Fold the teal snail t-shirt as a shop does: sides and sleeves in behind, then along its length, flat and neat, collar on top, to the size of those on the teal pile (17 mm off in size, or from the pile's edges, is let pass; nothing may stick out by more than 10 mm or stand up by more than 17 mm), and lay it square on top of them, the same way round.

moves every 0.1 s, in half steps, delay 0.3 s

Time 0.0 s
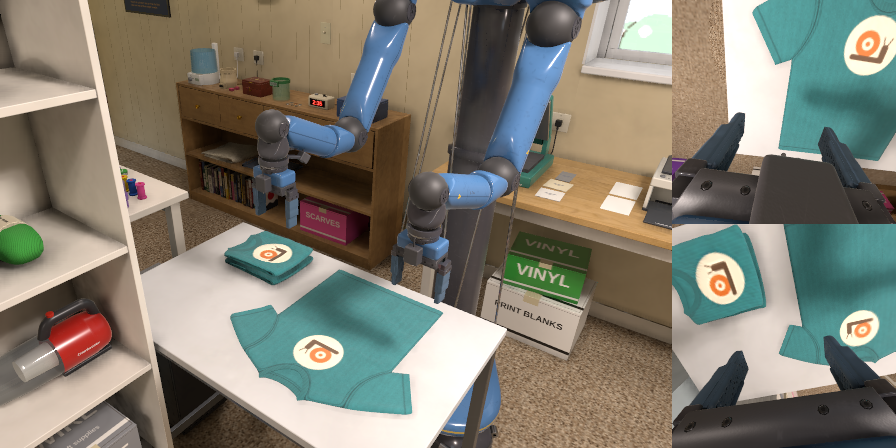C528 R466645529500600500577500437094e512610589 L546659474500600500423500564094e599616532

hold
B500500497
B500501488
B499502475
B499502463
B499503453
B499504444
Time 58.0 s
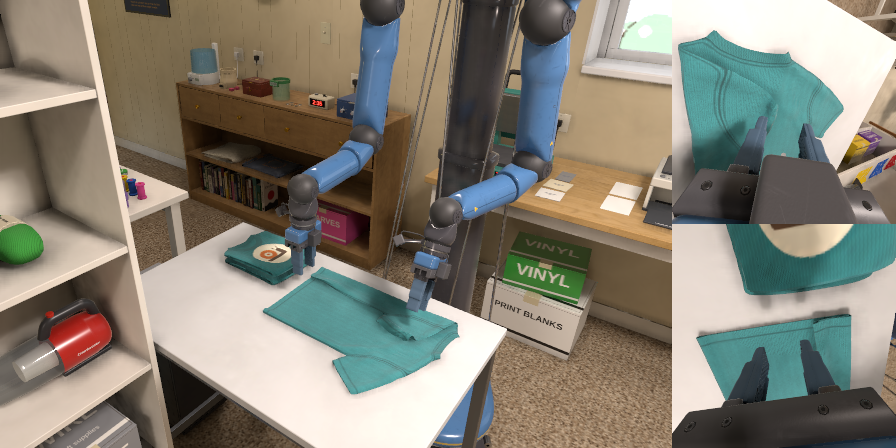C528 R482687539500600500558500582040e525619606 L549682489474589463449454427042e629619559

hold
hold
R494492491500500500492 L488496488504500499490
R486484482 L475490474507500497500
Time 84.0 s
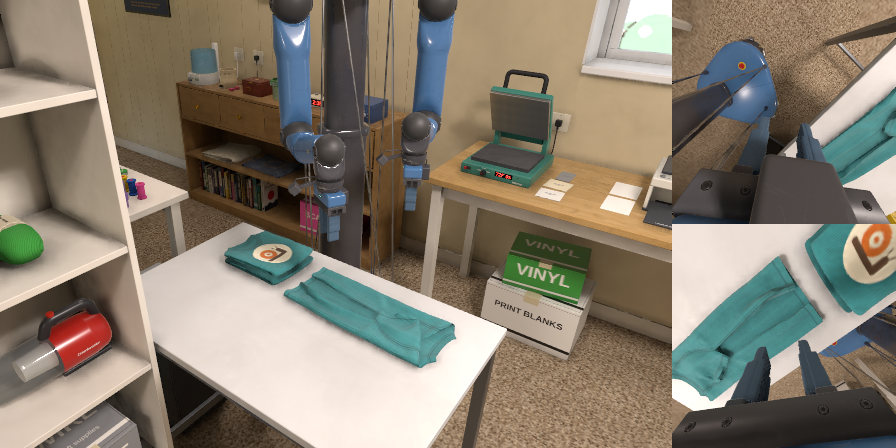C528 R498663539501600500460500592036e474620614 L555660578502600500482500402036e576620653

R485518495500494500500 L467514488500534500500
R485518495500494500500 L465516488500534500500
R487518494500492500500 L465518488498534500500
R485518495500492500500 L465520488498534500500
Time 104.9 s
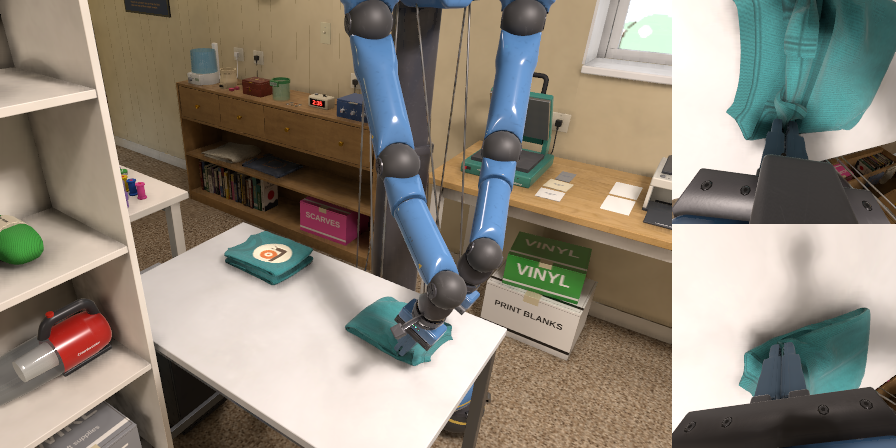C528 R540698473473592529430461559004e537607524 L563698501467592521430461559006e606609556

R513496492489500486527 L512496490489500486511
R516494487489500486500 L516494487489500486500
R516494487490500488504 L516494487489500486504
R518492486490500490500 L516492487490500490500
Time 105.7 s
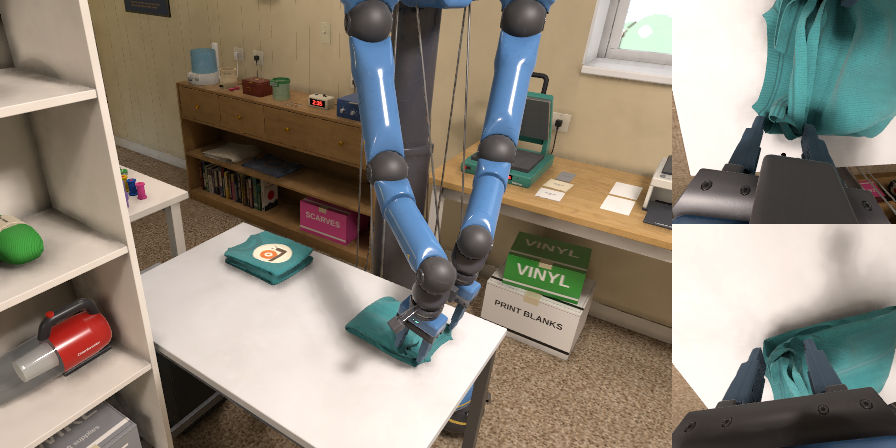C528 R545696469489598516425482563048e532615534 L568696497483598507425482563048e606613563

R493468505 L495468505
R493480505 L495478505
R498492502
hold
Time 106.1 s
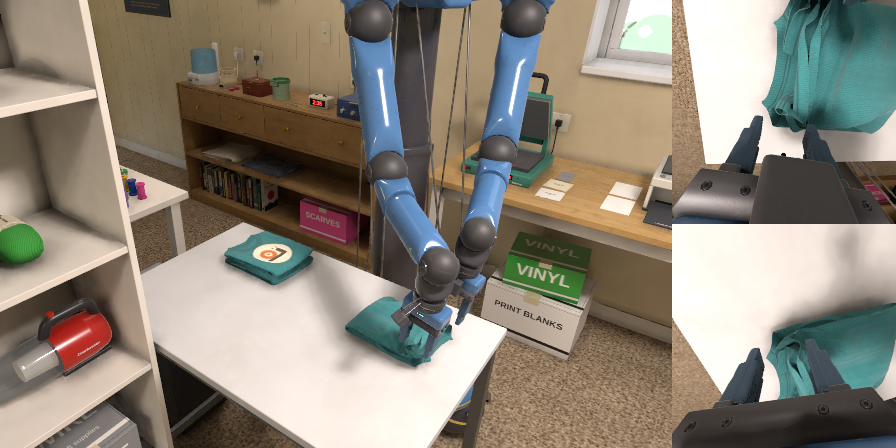C528 R547690468491599514424484563052e532615535 L570690496485599506424484563052e607614565

hold
hold
hold
R493498507498500498497 L493498505498500498497
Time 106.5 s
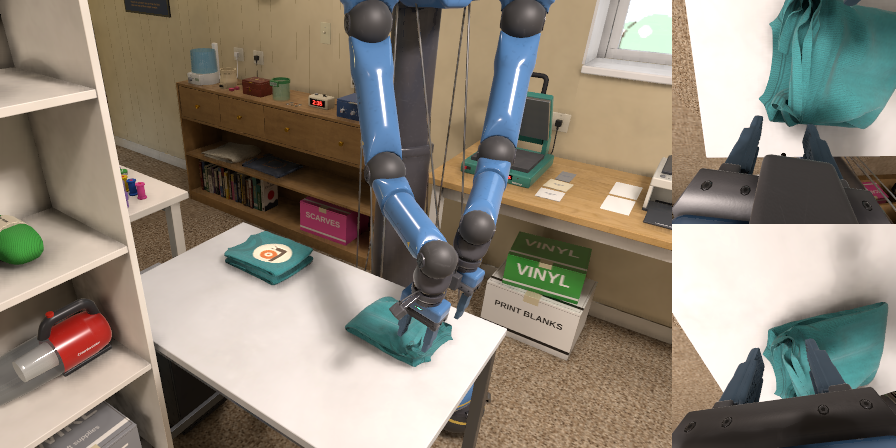C528 R546688469491599514424484563052e532616537 L569688496485599506424485564052e607615566

R488496512497500496500 L486496511497500496497
R485496515497500494500 L482496514497500494500
R485496515495500495500 L482496512495500495500
R483498515495500495500 L482496514495500495500
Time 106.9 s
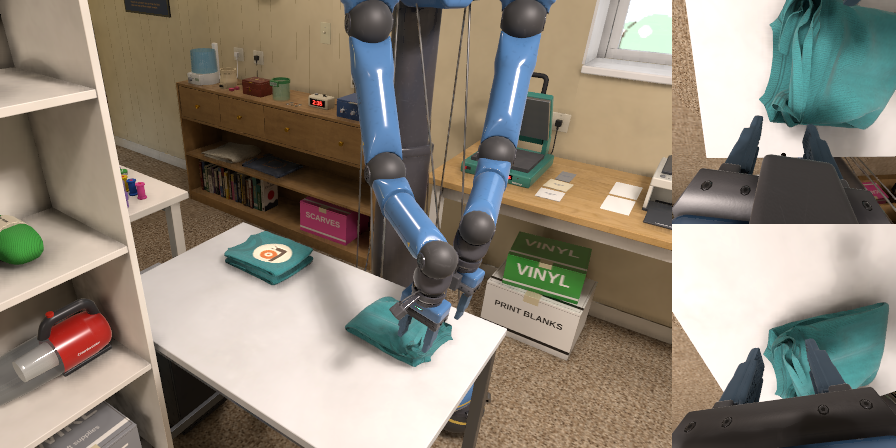C528 R545688469492599514424485563052e531617538 L569688496485599505424485564052e607615566

R483498515497500494500 L480498514495500497500
R481498518497500496500 L478500514497500496500
R479498520497500496500 L479500516497500494500
R479500520497500494500 L477498517495500495500
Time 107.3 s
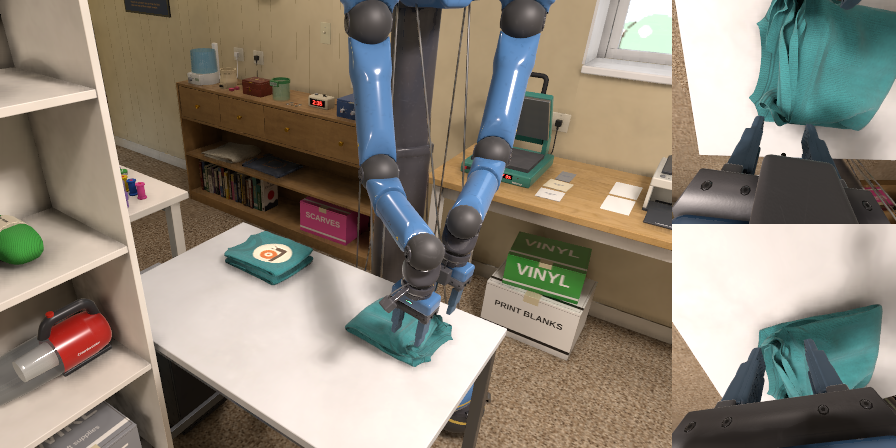C528 R542687472496599510424490564049e528620544 L565687499489599502424490564049e605616569

R479500520495500495500 L477500519495500497500
R475502521 L475502519497500496500
R476504523497500496500 L473504521497500496500
R476506523497500496500 L473506521497500496500
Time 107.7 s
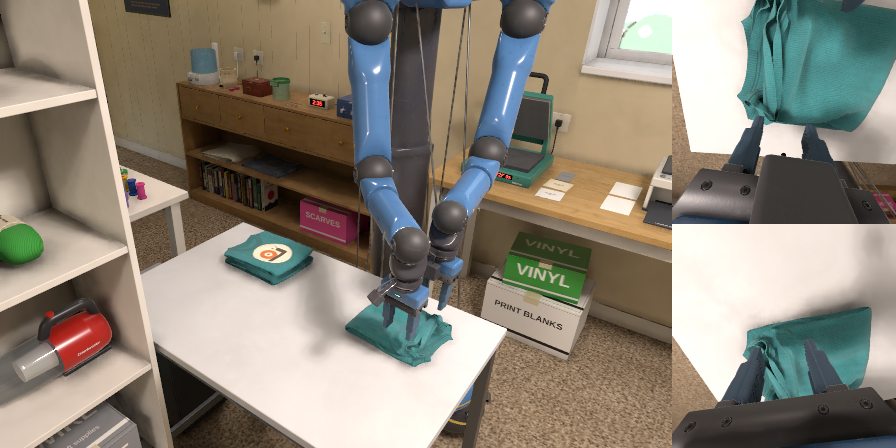C528 R538687476499600508423494564049e526623550 L560687503493600499424495564049e603617572

R476508523497500496500 L475508519497500496500
R481512518 L479510516
R486516513 L484514511
R490524510 L489524508500500500500
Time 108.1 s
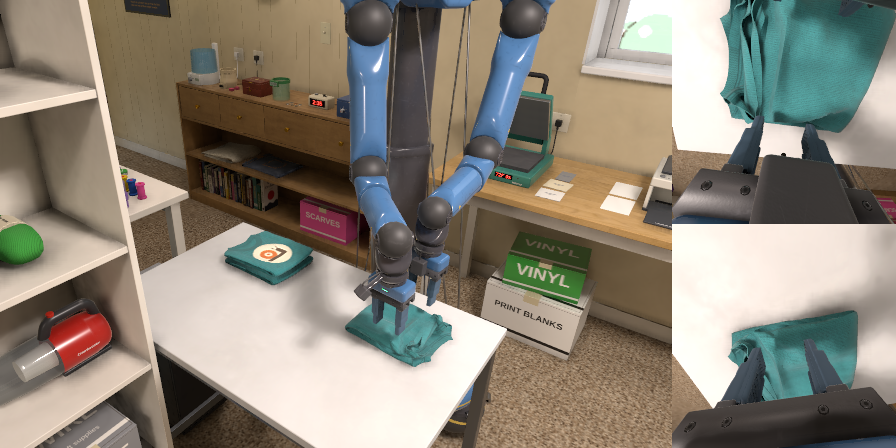C528 R532688481502600505423498564049e523625558 L554688507495600497423498564049e601618575

R493530507 L493530505
R500526502 L498526500
R507516495 L507516493
R517508485 L517508485
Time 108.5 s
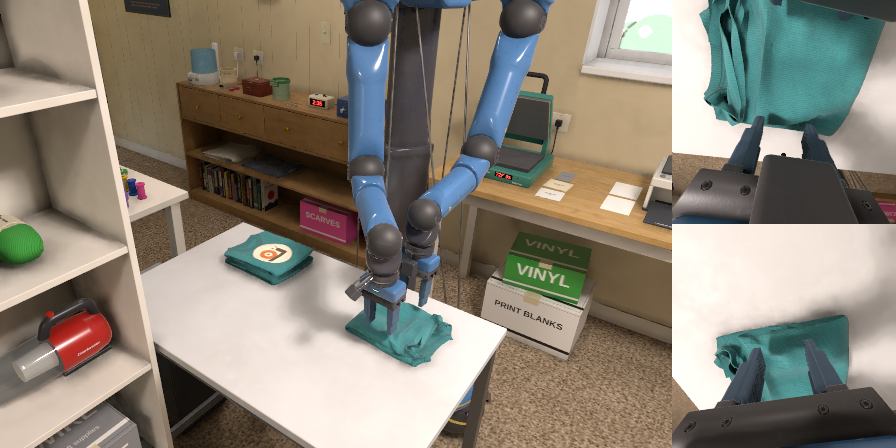C528 R529692484503600504423500564049e522626561 L550691510497600496423500564049e599617575

R527506479 L525506479
R528506478 L527506479
R525506479 L527506481
R521506484 L523506481
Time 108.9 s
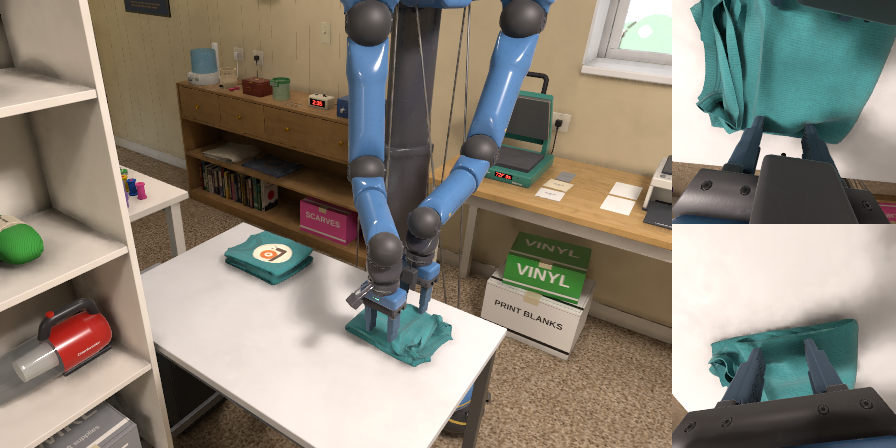C528 R530696483503600505423500564049e522625559 L552696509497600496423500564049e599617574

R521504484 L521506484
R519506484 L517506485
R517506485 L518506486
R516508489 L516508487
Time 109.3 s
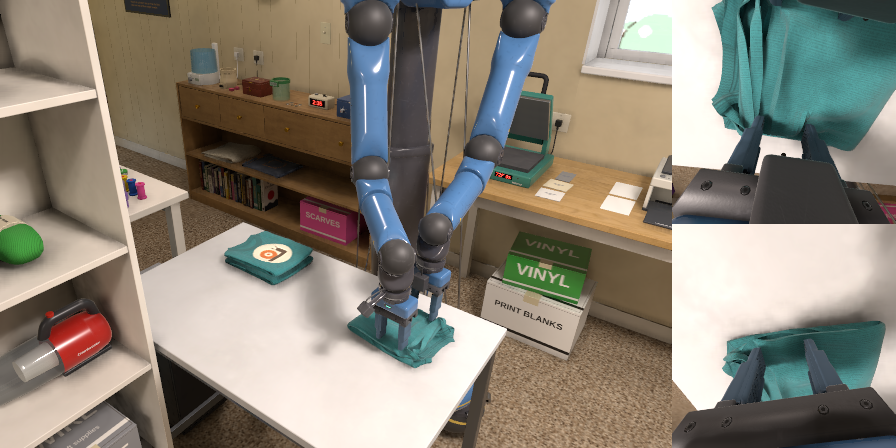C528 R536697479503600505423499564049e524624554 L557697504496600496423500564049e600616571

R516510489 L514510487
R512510490 L514510489
R510510490 L513510492
L505506495
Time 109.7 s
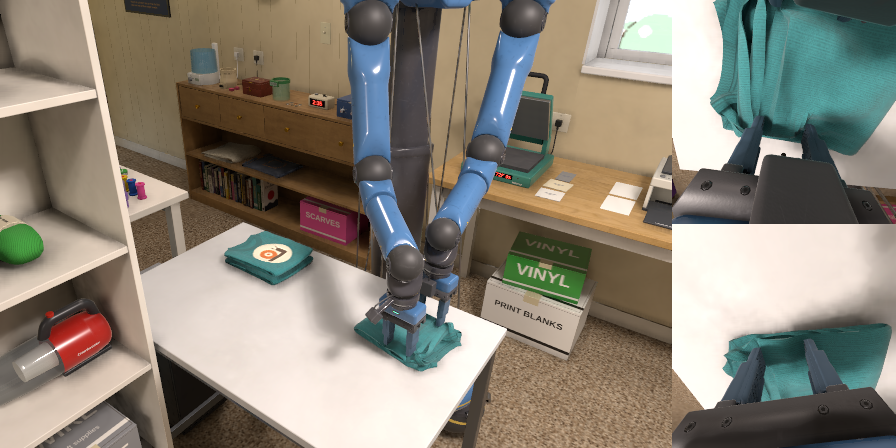C528 R540699475503600505423499564049e526622550 L561699501496600496423500564049e601615569

R502502500
hold
hold
hold
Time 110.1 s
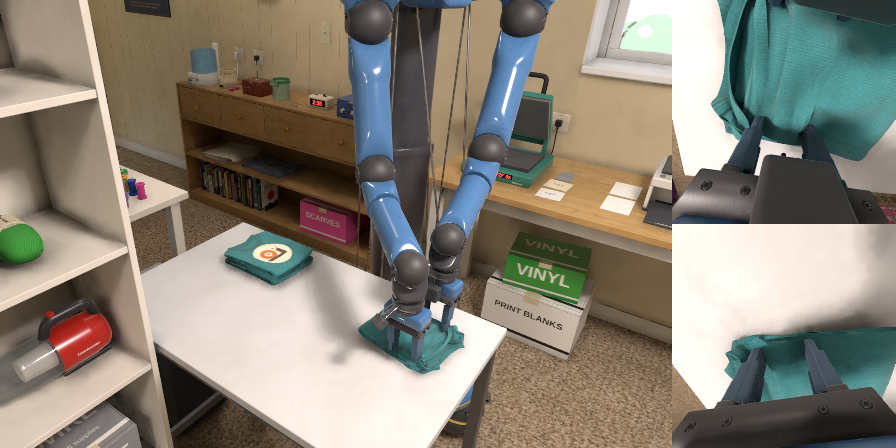C528 R542701473503600505423499564049e527621547 L563701499496600496423500564049e601614567

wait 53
R500504500495500497500 L502506500499500494500
R500508500491500496509 L502508500499500492509
R500508500 L500506500499500494500
hold
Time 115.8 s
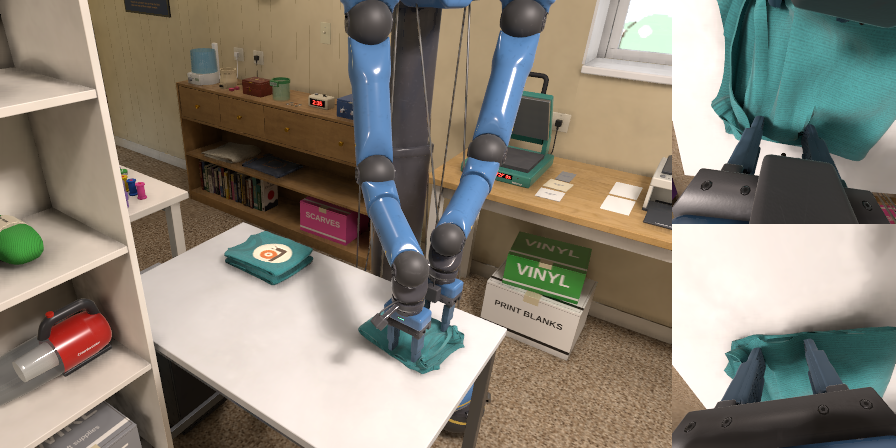C528 R542701473503600504423500564049e527621547 L563701499496600496423500564049e601614567

hold
hold
hold
hold
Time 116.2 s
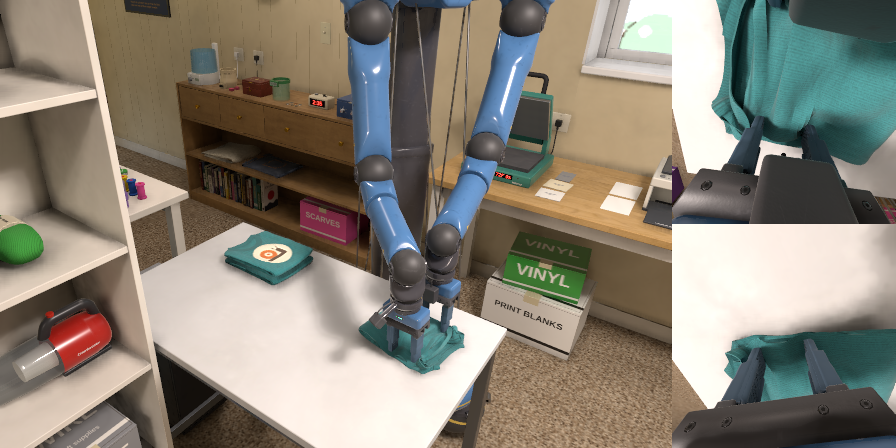C528 R542702473505600500423504564049e526622549 L563701499500600495424504564049e600613566

hold
hold
hold
R500504500500500500509 L500506502500500500509
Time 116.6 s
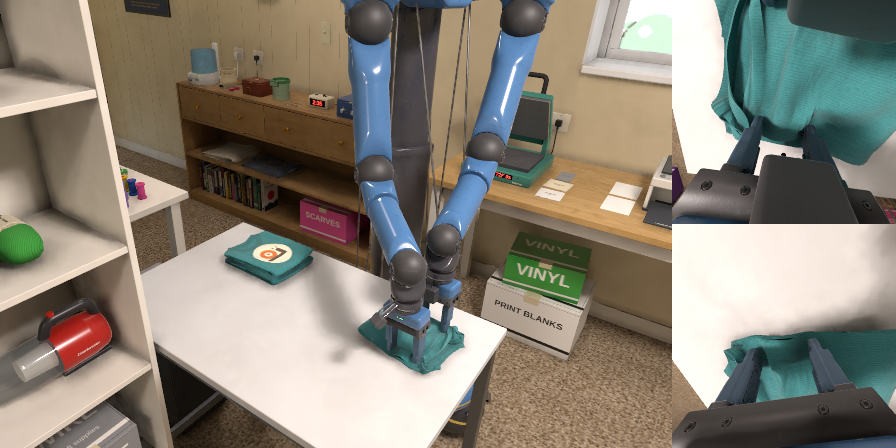C528 R542702473505600501423503564058e526622549 L563701499500600495424503564056e600613566

R502504498 L504506499
R505504495500500500518 L507504497502500500510
R509504492502500502500 L509504494
R509504492502500502521 L507506495502500502510
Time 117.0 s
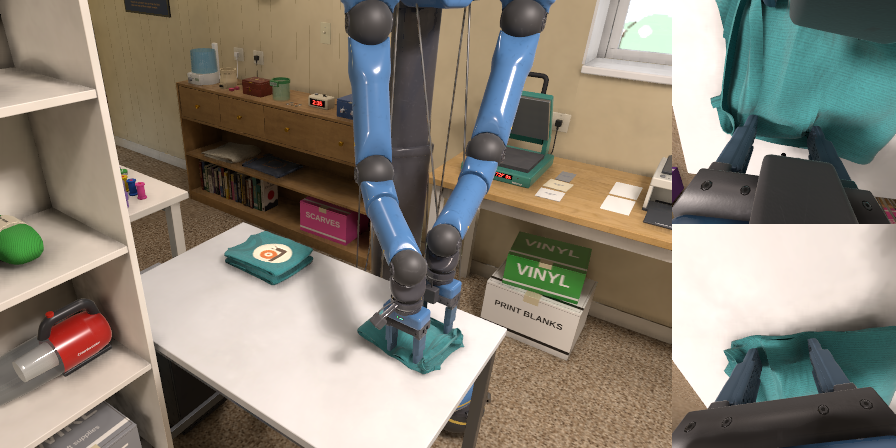C528 R542702473505600501423503564058e526622549 L564702499500600495423503564066e600613566

R507504493 L509506494
R507506495500500502509 L509506494500500502509
R509504492500500502500 L511506494
R507504493502500502500 L509506494502500502500
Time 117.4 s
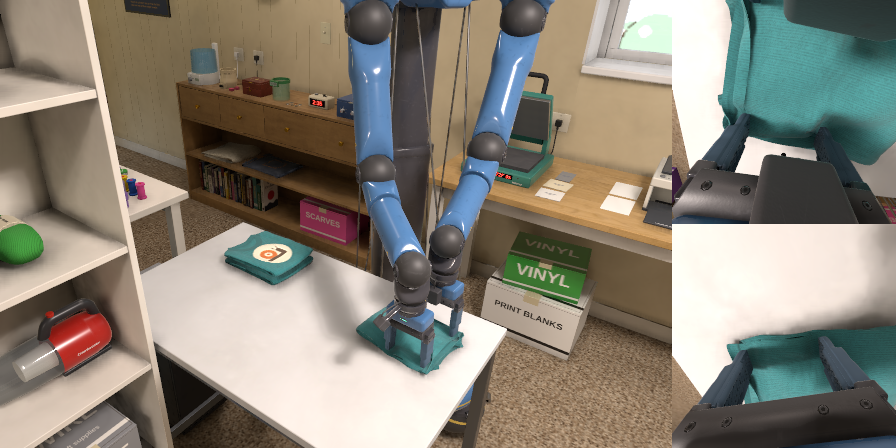C528 R544702472504600502423502564085e527621546 L565702497499600496423502564085e600612565

R509504492 L509504492
R509504492500500500500 L509504492502500500500
R505504495500500500500 L507504497
hold
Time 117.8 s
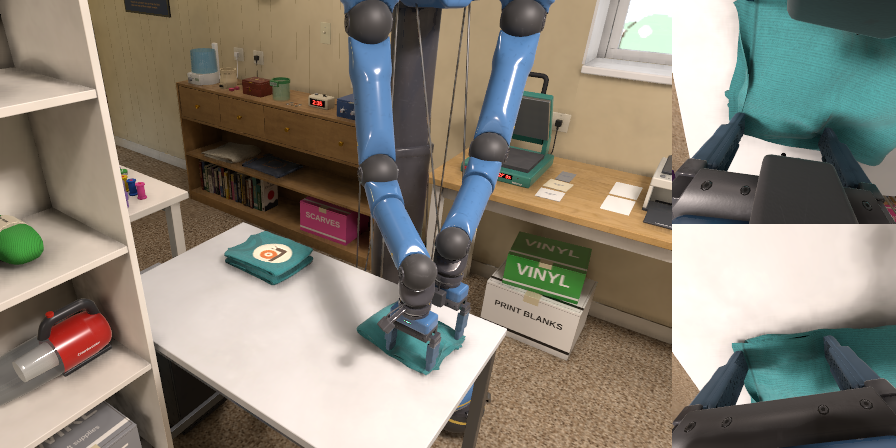C528 R545702471502600503423500564094e528620544 L566702496497600497423500564094e601612563

hold
hold
hold
hold
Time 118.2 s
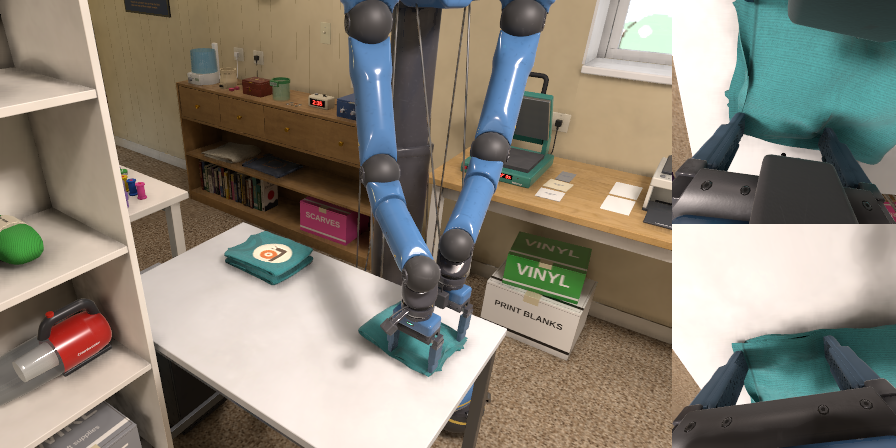C528 R546702470501600504423499564094e529619542 L567702495497600498424499564094e602611562

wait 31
R499496496 L502498500
R497488493500500500490 L504490499500500500490
R500476492502500502500 L506476497500500502500
R507464493506500501490 L507464495501498506490
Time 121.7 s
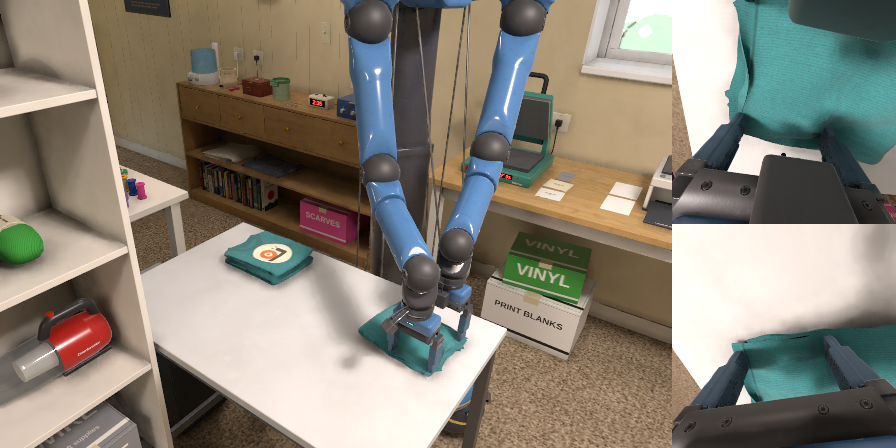C528 R546702470501600504423499564094e529619542 L567702495497600498424499564094e602611562

R514458489507500503500 L512460490503500507500
R517460485505500507500 L520462486505500507465
R521470482506500509472 L521468482505500507500
R519482484507500507500 L519480484505500507500
